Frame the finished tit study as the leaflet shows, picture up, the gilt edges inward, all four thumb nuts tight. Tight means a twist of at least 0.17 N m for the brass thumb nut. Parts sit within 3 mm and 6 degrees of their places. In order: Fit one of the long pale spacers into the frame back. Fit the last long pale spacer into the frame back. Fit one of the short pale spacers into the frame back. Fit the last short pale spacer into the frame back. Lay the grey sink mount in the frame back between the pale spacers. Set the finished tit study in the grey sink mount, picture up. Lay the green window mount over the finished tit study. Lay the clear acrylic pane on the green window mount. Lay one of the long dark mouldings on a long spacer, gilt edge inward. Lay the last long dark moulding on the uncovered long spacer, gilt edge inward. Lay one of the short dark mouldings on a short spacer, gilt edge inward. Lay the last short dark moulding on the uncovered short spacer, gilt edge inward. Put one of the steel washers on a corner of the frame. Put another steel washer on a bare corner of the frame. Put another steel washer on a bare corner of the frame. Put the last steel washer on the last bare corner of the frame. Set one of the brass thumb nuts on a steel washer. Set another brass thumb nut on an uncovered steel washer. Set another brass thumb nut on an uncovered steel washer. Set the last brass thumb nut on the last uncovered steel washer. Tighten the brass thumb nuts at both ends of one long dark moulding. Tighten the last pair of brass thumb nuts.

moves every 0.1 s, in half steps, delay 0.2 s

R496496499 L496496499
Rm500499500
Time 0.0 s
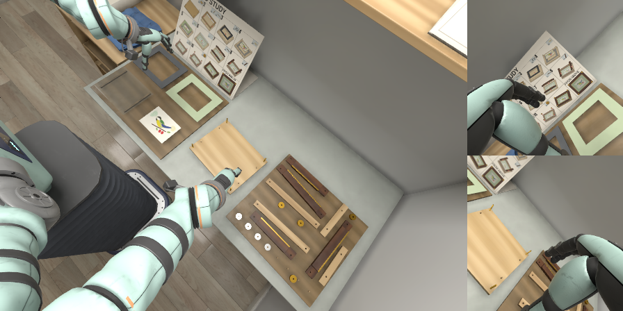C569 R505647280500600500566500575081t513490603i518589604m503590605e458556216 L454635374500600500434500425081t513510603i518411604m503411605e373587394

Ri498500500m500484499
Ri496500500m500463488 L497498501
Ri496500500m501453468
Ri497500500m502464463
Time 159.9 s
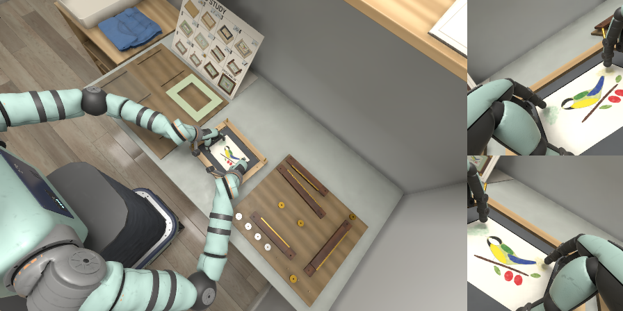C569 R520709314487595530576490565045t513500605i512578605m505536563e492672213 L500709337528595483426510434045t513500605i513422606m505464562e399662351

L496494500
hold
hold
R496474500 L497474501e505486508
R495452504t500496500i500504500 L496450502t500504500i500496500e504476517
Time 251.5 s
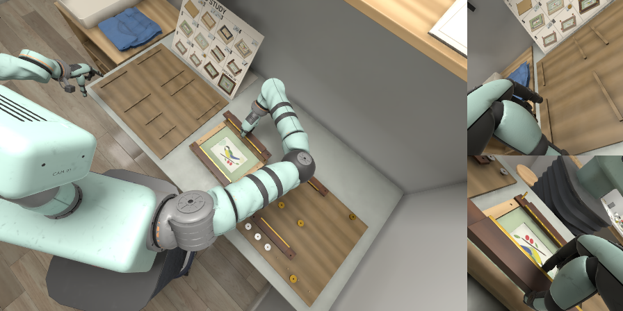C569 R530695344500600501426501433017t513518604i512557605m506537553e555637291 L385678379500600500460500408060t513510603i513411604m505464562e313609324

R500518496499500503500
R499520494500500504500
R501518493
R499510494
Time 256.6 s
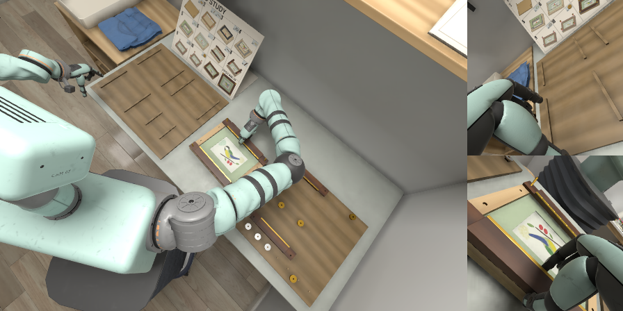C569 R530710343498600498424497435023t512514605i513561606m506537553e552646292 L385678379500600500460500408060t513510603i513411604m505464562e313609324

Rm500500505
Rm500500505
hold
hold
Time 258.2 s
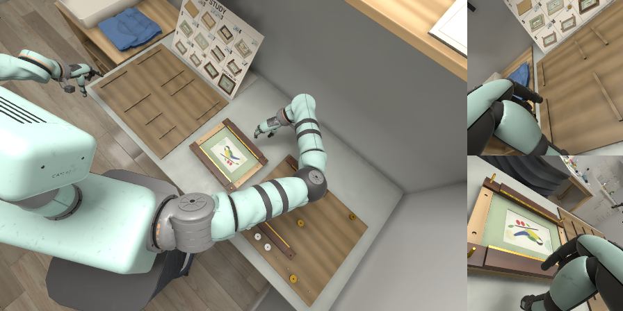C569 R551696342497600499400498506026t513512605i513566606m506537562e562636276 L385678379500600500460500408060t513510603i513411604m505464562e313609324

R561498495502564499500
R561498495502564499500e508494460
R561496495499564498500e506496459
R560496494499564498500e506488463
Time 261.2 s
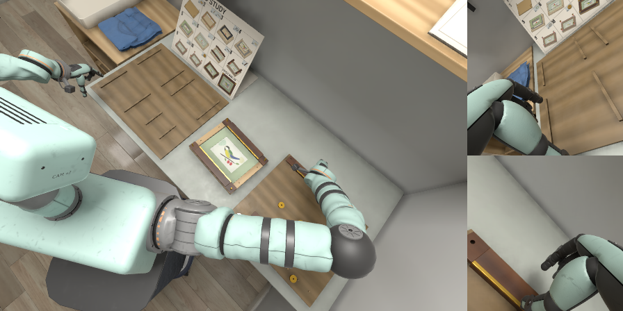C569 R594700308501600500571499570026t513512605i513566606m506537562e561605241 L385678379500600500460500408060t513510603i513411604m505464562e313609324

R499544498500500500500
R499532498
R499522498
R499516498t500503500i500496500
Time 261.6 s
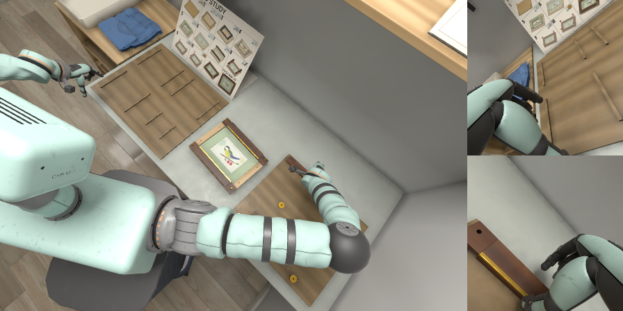C569 R595710308500600499572500570026t513512605i513566606m506537562e563612243 L385678379500600500460500408060t513510603i513411604m505464562e313609324

R496508497t500505500i500494500
R497502499i500494500
Rt500505500i500494500
Rt500504500i500494500
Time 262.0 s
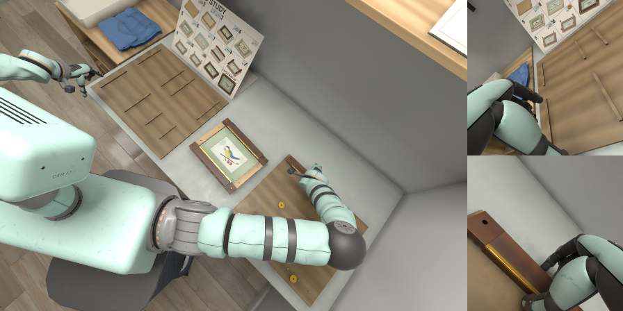C569 R594713308500600500572500570021t513515605i513562606m506537562e564615243 L385678379500600500460500408060t513510603i513411604m505464562e313609324

Rt500501500i500498500
Rt500504499i501494498
R498496496t500509498i501490497m500500498
R498486496t501513497i502487496m500500497
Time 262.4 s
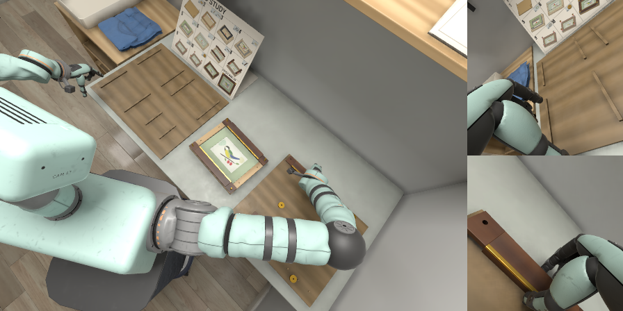C569 R595713308500600500572500570018t513517605i513558605m506537562e564615243 L385678379500600500460500408060t513510603i513411604m505464562e313609324

R497474499
R497462499t501513497i502488497m500500497
R499450498
R497440499m500500497
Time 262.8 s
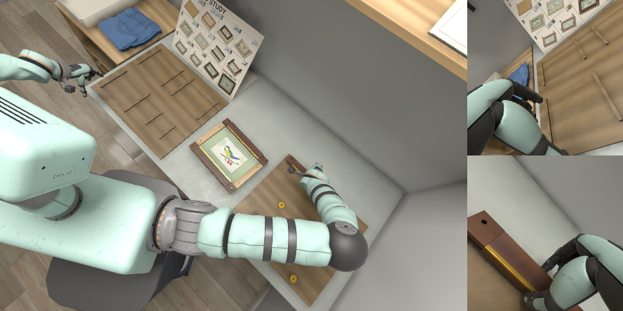C569 R595708308500600500572500570017t513518604i513557605m506537559e563611243 L385678379500600500460500408060t513510603i513411604m505464562e313609324

R497440499
R498460496
R499484498m500500498
hold
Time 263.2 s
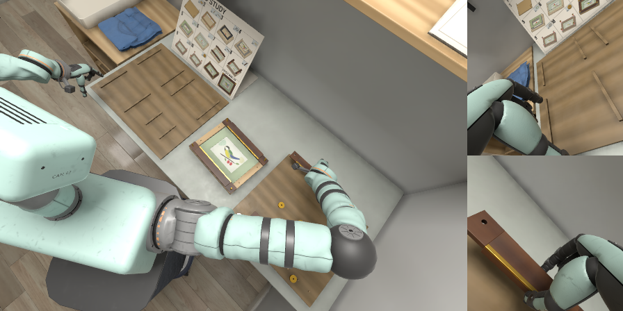C569 R595697308500600500572500570016t513518604i513558605m506537556e560603241 L385678379500600500460500408060t513510603i513411604m505464562e313609324

hold
R458496515500482500500m500501498
R416496533500464500500
R402494537500458500500
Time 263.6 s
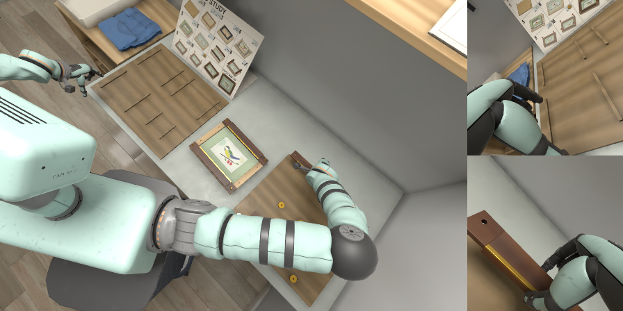C569 R591698309500600500568500574017t513518604i513558605m506537554e560603241 L385678379500600500460500408060t513510603i513411604m505464562e313609324

R400494538500458500500
R400496538500458500500
R403496539500458500500
R403496539501458502500
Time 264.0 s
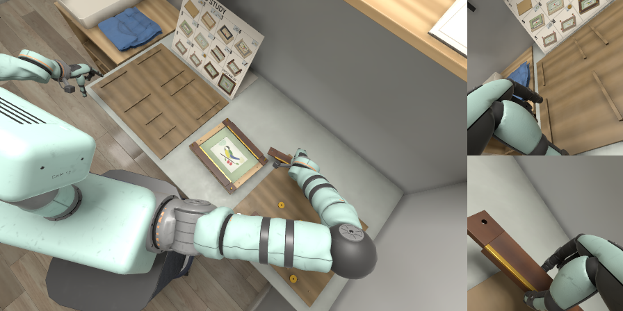C569 R570697318501600499541500591017t513518604i513558605m506538553e561604242 L385678379500600500460500408060t513510603i513411604m505464562e313609324

R403494539501458502500
R402494537500458500500
R400494538500458500500e511538535
R402496537500458500500
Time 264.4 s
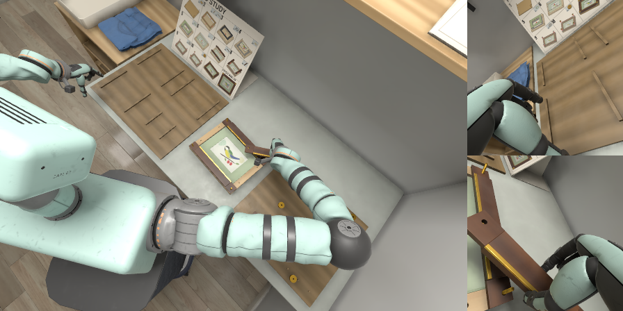C569 R549697327502600499511500599017t513518604i513558605m506538553e563611245 L385678379500600500460500408060t513510603i513411604m505464562e313609324

R403494539500458500500
R403496539499458503500
R405494538501458502500
R405494538500458500500
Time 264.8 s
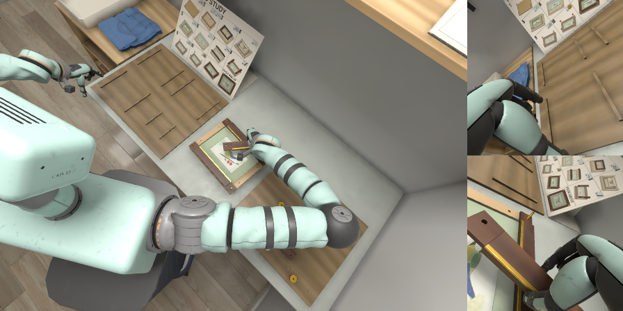C569 R525696337502600499475501597017t513518604i513558605m506538553e565621256 L385678379500600500460500408060t513510603i513411604m505464562e313609324

R402494537500458500500
R402496537500458500500
R407498537500460500500
R425514530501468502500
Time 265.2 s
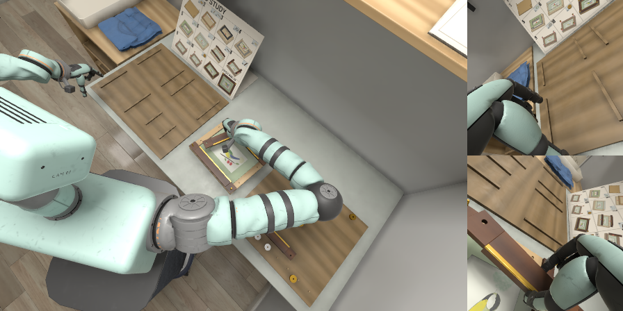C569 R506696345502600499449502586017t513518604i513558605m506538553e563631272 L385678379500600500460500408060t513510603i513411604m505464562e313609324

R447530519501478502500
R473522509502488499500
R491506500
hold
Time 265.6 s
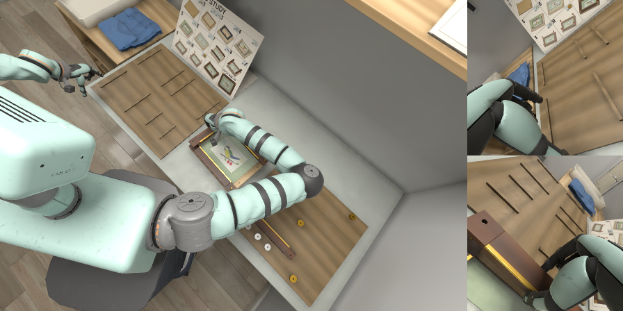C569 R494701350503600500434502575017t513518604i513558605m506538553e559638282 L385678379500600500460500408060t513510603i513411604m505464562e313609324

R501496497
hold
R501502497503500501500
R500506496
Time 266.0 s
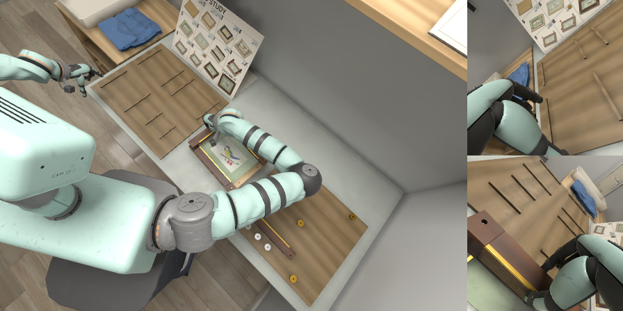C569 R494701350503600500434502575017t513518604i513558605m506538553e559638282 L385678379500600500460500408060t513510603i513411604m505464562e313609324

R500504496t502512497i501488497
R501500497
R501500497
R499502498
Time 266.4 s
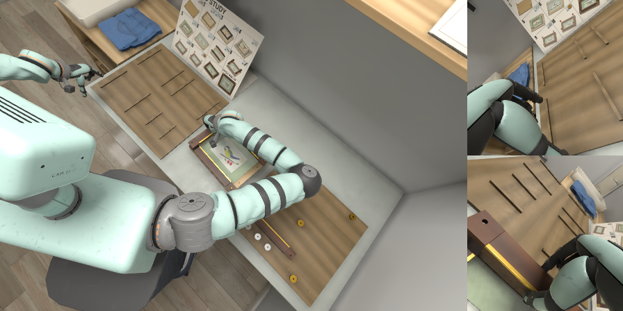C569 R494702350502600501434501575017t514518604i513558605m506538553e559639282 L385678379500600500460500408060t513510603i513411604m505464562e313609324

R499504498
R501504497
R501502497
R501502497499502503500
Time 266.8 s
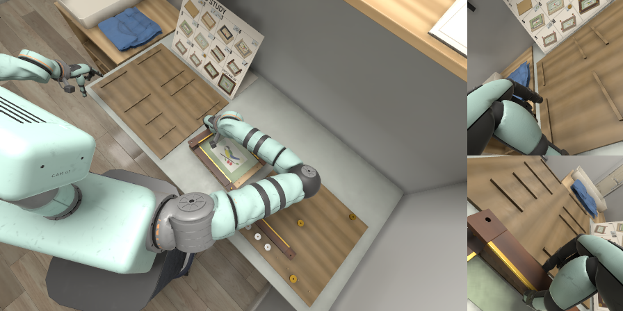C569 R494703350502600501434501575017t514518604i512558605m506538553e559640282 L385678379500600500460500408060t513510603i513411604m505464562e313609324

R502502499499500503500
R500502500498498501500
hold
R502502499
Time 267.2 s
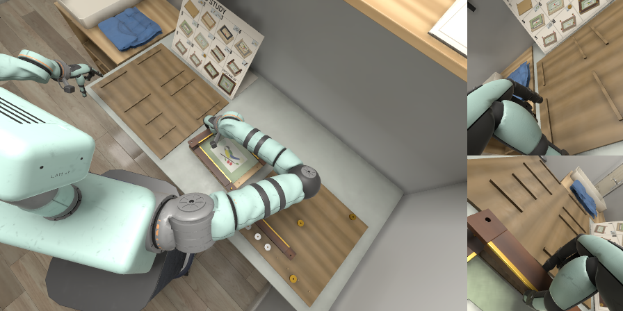C569 R494704350501600500434500575017t514518604i512557605m506538553e559640282 L385678379500600500460500408060t513510603i513411604m505464562e313609324

Rt500512498
R501502497
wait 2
R501498497
R501494497
hold
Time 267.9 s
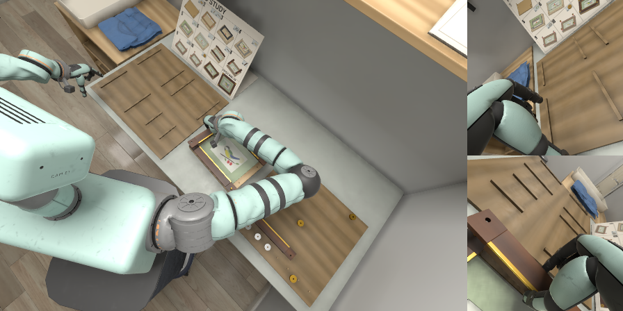C569 R494703350501600500434500575017t514518604i512557605m506538553e559640282 L385678379500600500460500408060t513510603i513411604m505464562e313609324

hold
Rt499513497
hold
hold
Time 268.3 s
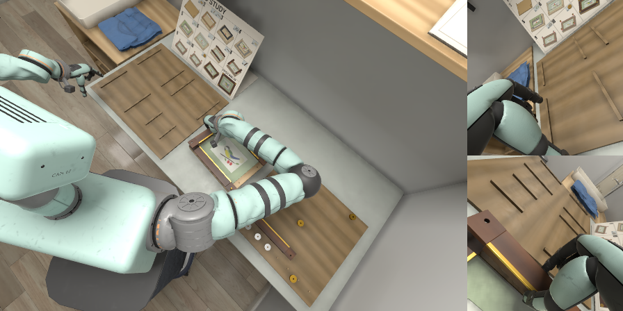C569 R494703350501600500434501575017t513518604i512557605m506538553e559640282 L385678379500600500460500408060t513510603i513411604m505464562e313609324

hold
R502496499
hold
hold
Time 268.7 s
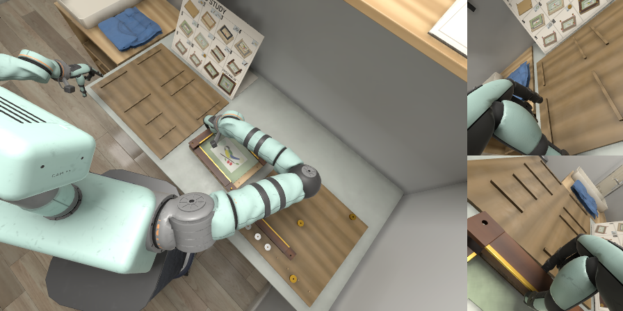C569 R494703350501600500434501575017t512518604i512558605m506538553e559640282 L385678379500600500460500408060t513510603i513411604m505464562e313609324

hold
R499496498502500499500
R496492497
R496492497501500497500
R499496498
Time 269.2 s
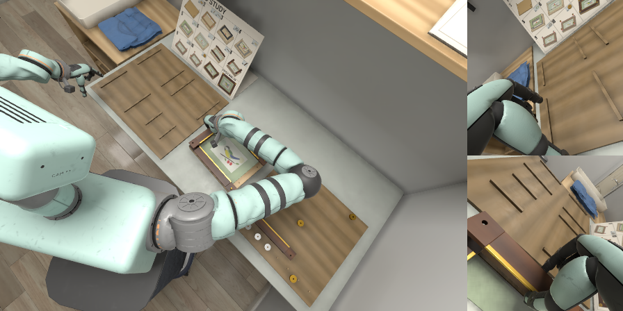C569 R494702350502600501434500575017t512518604i512558605m506538553e559640282 L385678379500600500460500408060t513510603i513411604m505464562e313609324

R501500497
R501502497
R499504498
R499504498
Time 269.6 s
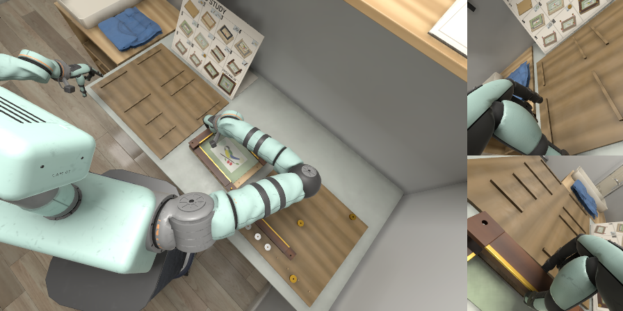C569 R494703350502600501434501575017t512518604i512558605m506538553e559640282 L385678379500600500460500408060t513510603i513411604m505464562e313609324

R499502498499500503500
R500500500497500504500e498494505
R502500499
R503500496500502500500
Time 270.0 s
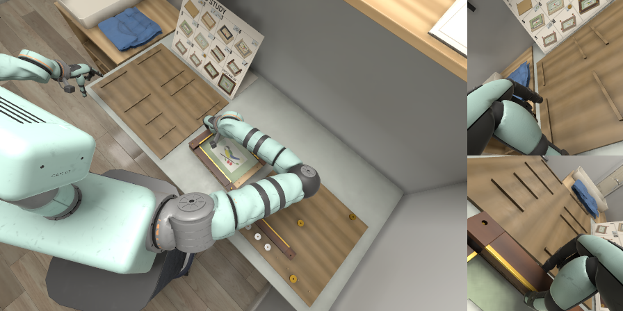C569 R494704350501600500434501575017t513518604i512558605m506538553e559640282 L385678379500600500460500408060t513510603i513411604m505464562e313609324

hold
hold
R499496498500498500500
hold
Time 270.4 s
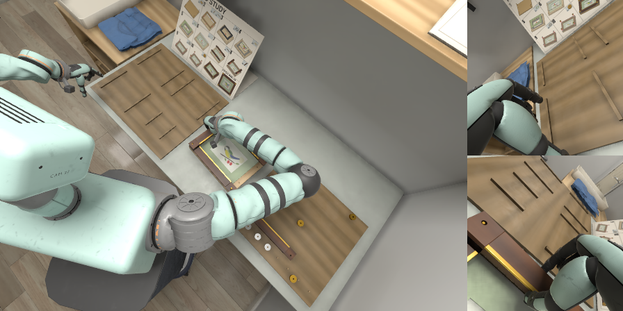C569 R494705350501600500434501575017t512518604i512558605m506538553e559640282 L385678379500600500460500408060t513510603i513411604m505464562e313609324

hold
R499510498501500502500
R499522498t502513497
R501520497
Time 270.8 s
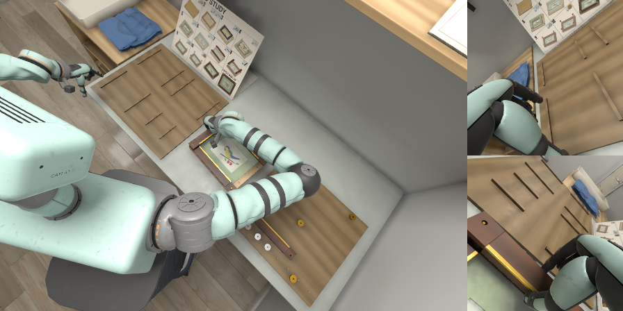C569 R494706350500600500434500575017t512518604i512558605m506538553e559640282 L385678379500600500460500408060t513510603i513411604m505464562e313609324

R501512497t501509498i501491498
R499504498t500503500i501497500
Rt499499500i500501500
Rt500499500i500501500
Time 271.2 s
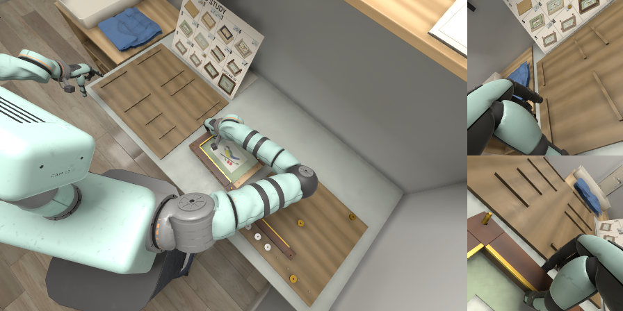C569 R494709350500600500434500575019t513517604i513559606m506538553e558643282 L385678379500600500460500408060t513510603i513411604m505464562e313609324

Rt500498500i500502500
Rt500498500i500502500
Rt500495500i500506500m500500501
Rt500497500m500499505
Rm500500505
Rm500500505
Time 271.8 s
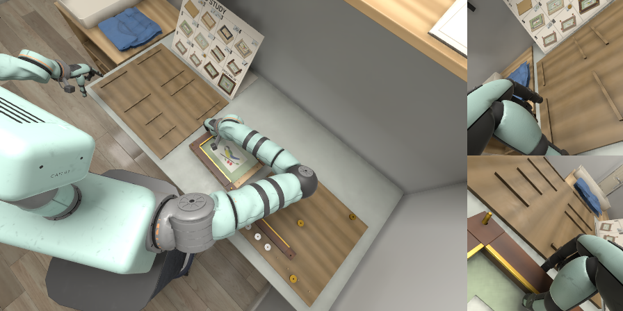C569 R494709350500600500434500575025t512513604i512564605m506537554e558643282 L385678379500600500460500408060t513510603i513411604m505464562e313609324

Rm499500505
hold
hold
R499478498t500501500m500500501
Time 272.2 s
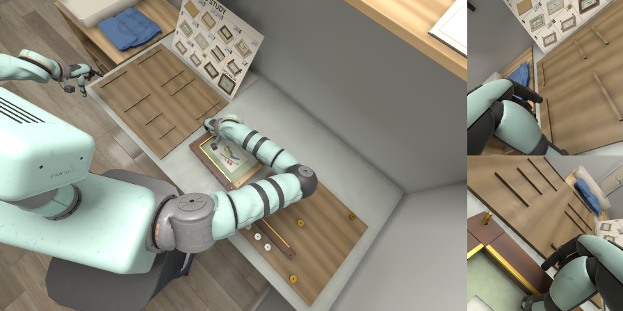C569 R494709350500600500434500575026t512512604i512566605m505537561e558643282 L385678379500600500460500408060t513510603i513411604m505464562e313609324

R501458497
R505444497
R514438497500504500500t500499500m500500501
R543454496500522500500t500499500
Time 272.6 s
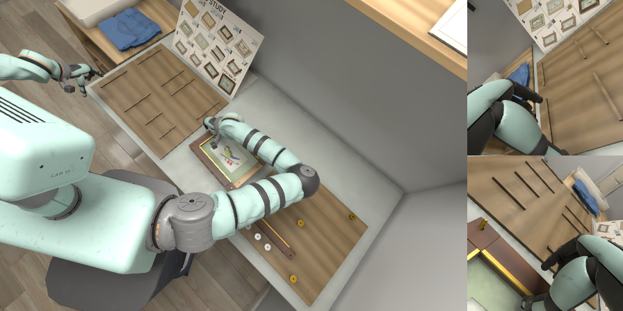C569 R495702350500600500434500575026t513513604i512566605m505537562e559638282 L385678379500600500460500408060t513510603i513411604m505464562e313609324

R573478493500542500500
R591492489500552500500
R597496488500552500500
R596498490500552500500
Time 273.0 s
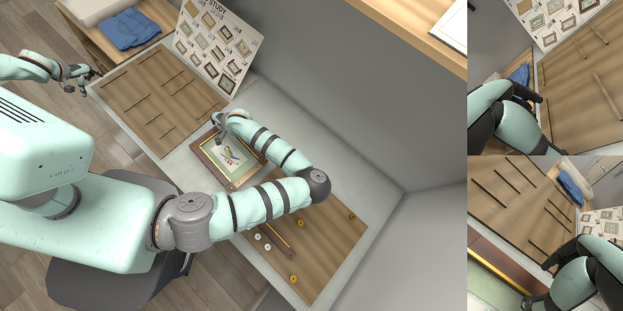C569 R509696349500600500456500590026t512512604i512566605m505537563e563631272 L385678379500600500460500408060t513510603i513411604m505464562e313609324

R595496491500552500500
R596496490502552499500
R596498490501552497500
R596498490499552498500
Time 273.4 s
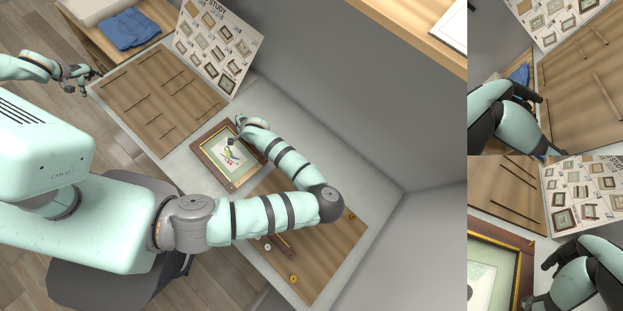C569 R530696347499600500494500600026t512512604i512566605m505537563e565626262 L385678379500600500460500408060t513510603i513411604m505464562e313609324

R590498491499548498500
R555498494501530497500
hold
R501496497500502500500
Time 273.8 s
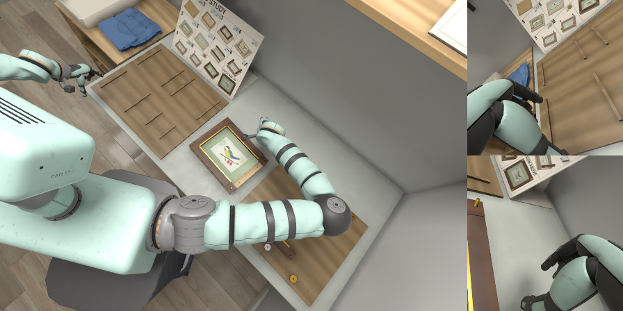C569 R547696345500600500525500597026t512512604i512566605m505537563e565623258 L385678379500600500460500408060t513510603i513411604m505464562e313609324

hold
hold
hold
hold
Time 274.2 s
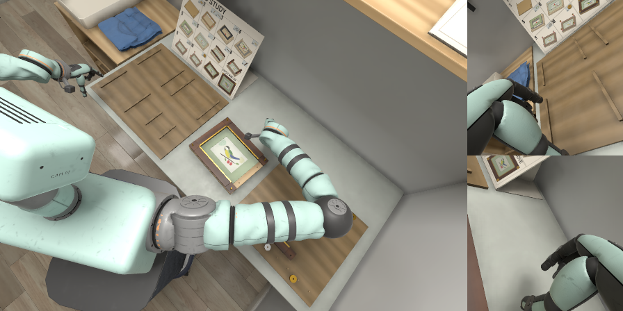C569 R548696345500600500528500596026t512512604i512566605m505537563e565623258 L385678379500600500460500408060t513510603i513411604m505464562e313609324

B499500497
B494502486
B488504472
B482505458
R496494493 B477507446
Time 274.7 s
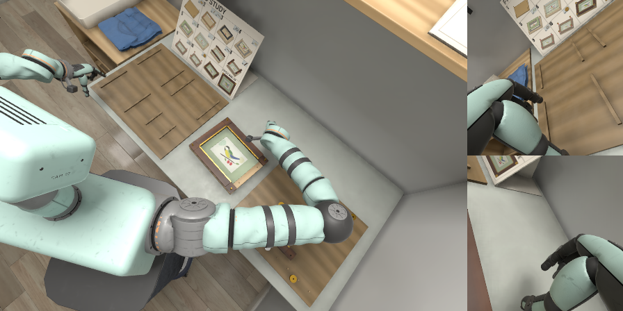C569 R551696338500600500532500595026t512512604i512566605m505537563e564623249 L389679379500600500456500410060t513510603i513411604m505464562e315609327

B473509437
B470510431
B469510429
B470510430
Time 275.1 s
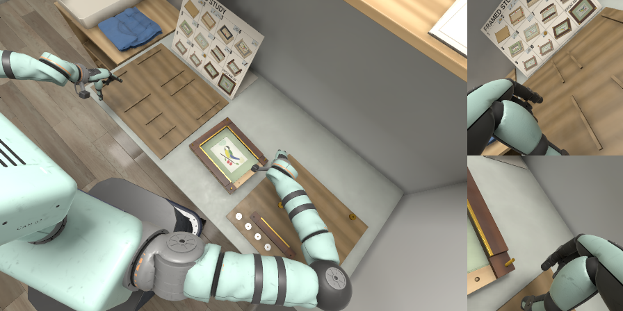C569 R557696303500600500549500587026t512512604i512566605m505537563e554623214 L406678373500600500440500420060t513510603i513411604m505464562e324609336

B472509433
B474508441
B479507451
B484505463
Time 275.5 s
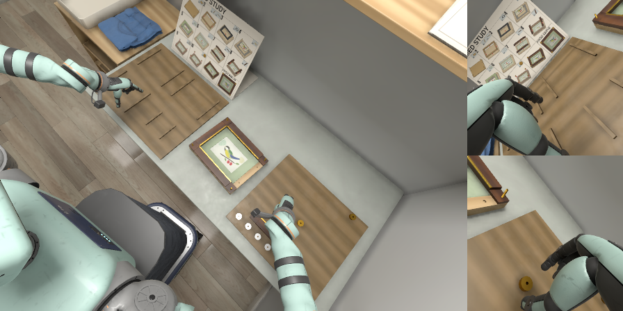C569 R557696266500600500565500576026t512512604i512566605m505537563e537623179 L423678365500600500425500434060t513510603i513411604m505464562e336609345

B490503478
hold
hold
R501524498 B500500500
